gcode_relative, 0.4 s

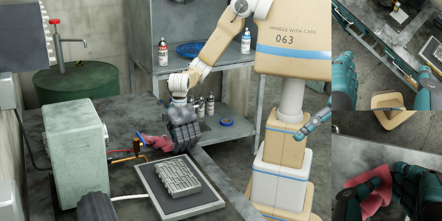R 410 -386 33, 2 2 -100, 57 82 3, 34, tips 0 -30 179, 43 30 183, 14 30 183, -14 30 183, -43 30 183. L 595 176 248, 53 -21 -82, -6 -98 21, 156, tips 0 97 180, 43 -93 183, 14 -93 183, -14 -93 183, -43 -93 183. Camera 1656 127 837, -82 -38 -44, -41 91 -2

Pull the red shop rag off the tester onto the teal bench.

T1 G91 G1 X-3.7 Y-5.6 Z-1.5 A0.0 B0.0 C0.0 S0.0
T1 M100 (thumb) 0.0 15.7 -5.5
T1 M100 (index) 0.0 -8.0 -1.5
T1 M100 (middle) 0.0 -8.0 -1.5
T1 M100 (ring) 0.0 -8.0 -1.5
T1 M100 (little) 0.0 -8.0 -1.5
T2 G91 G1 X-0.2 Y-1.1 Z0.2
